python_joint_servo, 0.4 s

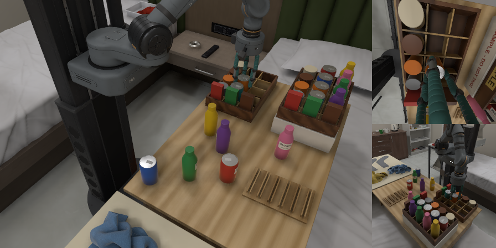R joints -6 -55 43 102 -11 41 -89, 403 349 882, 0 -1 -100, 65 76 0, 51. Torso joints 784. Base. Camera 719 -603 1562, -38 62 -69, 85 53 0
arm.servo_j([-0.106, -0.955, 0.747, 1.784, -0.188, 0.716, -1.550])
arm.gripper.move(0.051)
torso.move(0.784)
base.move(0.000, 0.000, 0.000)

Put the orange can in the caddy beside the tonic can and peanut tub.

arm.servo_j([-0.108, -0.950, 0.753, 1.778, -0.183, 0.723, -1.561])
arm.gripper.move(0.061)
